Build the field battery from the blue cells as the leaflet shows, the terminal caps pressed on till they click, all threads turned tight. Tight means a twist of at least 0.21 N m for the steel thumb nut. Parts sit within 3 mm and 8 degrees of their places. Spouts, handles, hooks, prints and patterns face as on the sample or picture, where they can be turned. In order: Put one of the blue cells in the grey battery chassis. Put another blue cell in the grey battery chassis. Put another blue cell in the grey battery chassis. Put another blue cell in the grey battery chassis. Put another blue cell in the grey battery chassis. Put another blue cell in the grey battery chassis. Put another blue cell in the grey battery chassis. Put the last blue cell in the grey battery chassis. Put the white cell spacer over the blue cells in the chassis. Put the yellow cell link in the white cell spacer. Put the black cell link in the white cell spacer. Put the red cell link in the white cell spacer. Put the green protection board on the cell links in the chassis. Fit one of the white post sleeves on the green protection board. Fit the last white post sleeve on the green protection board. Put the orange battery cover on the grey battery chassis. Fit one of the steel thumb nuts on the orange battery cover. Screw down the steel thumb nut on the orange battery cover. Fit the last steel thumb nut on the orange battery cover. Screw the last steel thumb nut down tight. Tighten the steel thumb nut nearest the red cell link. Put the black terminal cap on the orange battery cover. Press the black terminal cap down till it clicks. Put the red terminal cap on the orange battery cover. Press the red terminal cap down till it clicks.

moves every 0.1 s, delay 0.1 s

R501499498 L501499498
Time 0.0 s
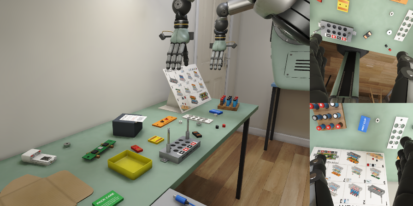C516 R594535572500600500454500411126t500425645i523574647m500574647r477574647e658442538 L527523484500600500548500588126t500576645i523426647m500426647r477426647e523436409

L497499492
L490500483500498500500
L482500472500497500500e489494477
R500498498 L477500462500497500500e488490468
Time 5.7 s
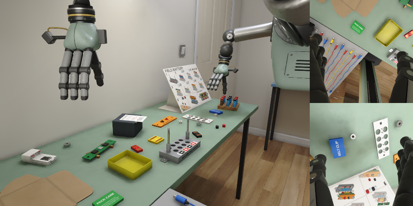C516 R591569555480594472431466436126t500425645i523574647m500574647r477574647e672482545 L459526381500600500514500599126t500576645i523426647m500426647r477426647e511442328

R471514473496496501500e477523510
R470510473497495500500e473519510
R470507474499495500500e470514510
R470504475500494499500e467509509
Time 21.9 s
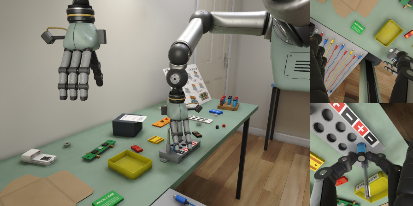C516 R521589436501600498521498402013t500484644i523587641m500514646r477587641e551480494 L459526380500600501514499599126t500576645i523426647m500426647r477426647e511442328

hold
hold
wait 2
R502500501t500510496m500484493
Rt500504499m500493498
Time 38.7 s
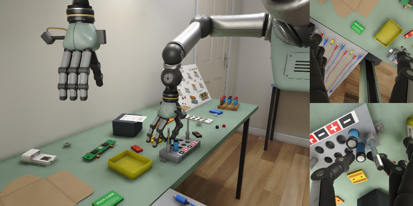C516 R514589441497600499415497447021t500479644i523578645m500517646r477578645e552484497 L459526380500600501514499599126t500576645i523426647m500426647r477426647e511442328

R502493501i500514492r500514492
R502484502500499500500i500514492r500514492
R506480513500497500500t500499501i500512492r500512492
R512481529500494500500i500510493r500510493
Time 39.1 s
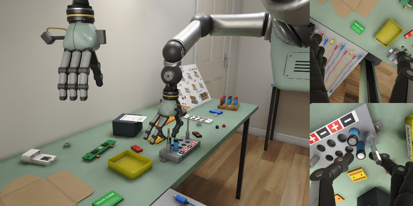C516 R514586441497600499416497446027t500477644i523591638m500521646r477591638e552482498 L459526380500600501514499599126t500576645i523426647m500426647r477426647e511442328

R517486541500491500500i500506495r500506495
R519492548500490500500e522488538
R520497551500491499500i500503497r500503497e525488538
R520498549500491499500
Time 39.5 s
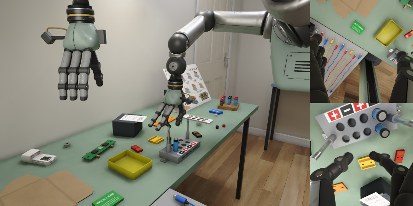C516 R520580457497600499423497436028t500476645i523601631m500522646r477601631e560476513 L459526380500600501514499599126t500576645i523426647m500426647r477426647e511442328

R521499549500490500500
R521500550501490500500i500503497r500503497
R521500550501491499500
R520500550500491499500e533494527
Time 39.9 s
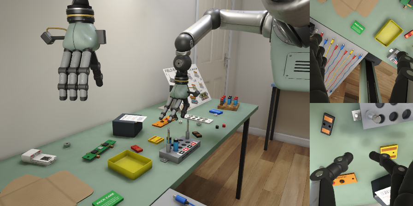C516 R529580479498600498433497426028t500476645i523599632m500522646r477599632e574473529 L459526380500600501514499599126t500576645i523426647m500426647r477426647e511442328

R520500550500491499500
R521499550500490500500
R522499549500490500500
R523500548501491499500e535497518
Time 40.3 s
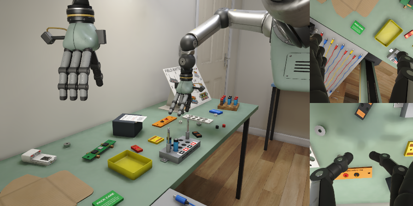C516 R538580501498600498445497417028t500476645i523600632m500522646r477600632e591471541 L459526380500600501514499599126t500576645i523426647m500426647r477426647e511443328

R524500548501491499500e538503518
R526500547501490500500e539509516
R528500547501490500500
R529499545500490500500e540509511
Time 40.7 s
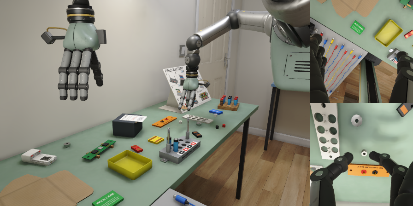C516 R548580522499600498457498410028t500476645i523600632m500522646r477600632e609473549 L459526380500600501514499599126t500576645i523426647m500426647r477426647e511443328

R530499543500490499500e541512510
R532500543501491499500e536510506
R532500542501491500500e534506503
R534500541501490500500e534503501
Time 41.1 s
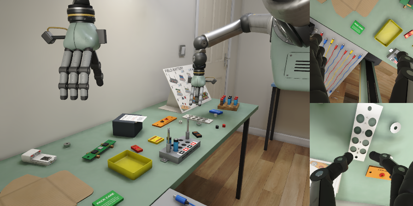C516 R561580542499600498471498404028t500476645i523600632m500522646r477600632e627477553 L459526381500600501514499599126t500576645i523426647m500426647r477426647e511442328

R535499539501490500500
R536499539500490500500
R536500539500490499500
R536500538501491499500
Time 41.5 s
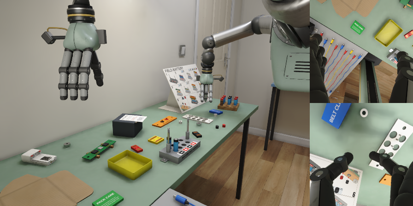C516 R577581560499600498486498401028t500476645i523600632m500522646r477600632e644479553 L459526380500600501514499599126t500576645i523426647m500426647r477426647e511443328

R536499538501491500500
R536499538501490500500
R537499538501490499500
R536499538501490500500
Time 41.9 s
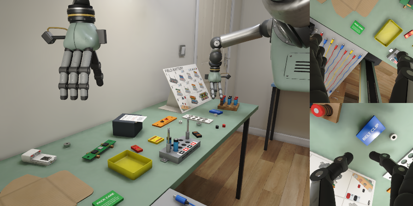C516 R592581577500600499500499400028t500476645i523600632m500522646r477600632e656483551 L459526381500600500514500599126t500576645i523426647m500426647r477426647e511443328

R535499538501490500500
R534499537501491500500
R530500531500492499500
R523500523500494499500
